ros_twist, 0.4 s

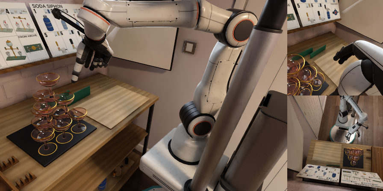R 492 228 397, 28 19 -94, 54 -84 -1, 122, tips 22 -5 177, 34 138 178, 9 138 178, -14 57 94, -31 55 85. Base. Camera -103 613 699, 51 -70 -50, -77 -63 11

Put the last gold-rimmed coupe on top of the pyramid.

finished: true
